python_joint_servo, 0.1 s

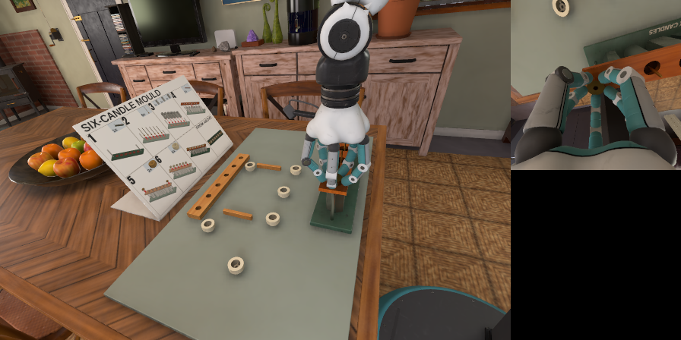R joints -19 23 135 0 23 168, 405 121 149, 0 0 -100, -85 -52 0, 28, tips 0 -22 146, 20 -8 145, 13 18 146, -14 19 147, -21 -7 147. Torso joints 756. Base. Camera 275 525 455, 52 -64 -56, -82 -56 -12
arm.servo_j([-0.335, 0.393, 2.350, 0.002, 0.397, 2.926])
arm.gripper.move(0.028)
arm.move_thumb(0.000, -0.022, 0.146)
arm.move_index(0.020, -0.008, 0.145)
arm.move_middle(0.013, 0.018, 0.146)
arm.move_ring(-0.014, 0.019, 0.147)
arm.move_little(-0.021, -0.007, 0.147)
torso.move(0.756)
base.move(0.000, 0.000, 0.000)

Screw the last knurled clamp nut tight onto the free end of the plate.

arm.servo_j([-0.334, 0.372, 2.354, 0.000, 0.416, 2.923])
arm.gripper.move(0.030)
arm.move_thumb(0.000, -0.023, 0.146)
arm.move_index(0.022, -0.008, 0.146)
arm.move_middle(0.014, 0.018, 0.145)
arm.move_ring(-0.014, 0.018, 0.146)
arm.move_little(-0.021, -0.008, 0.146)
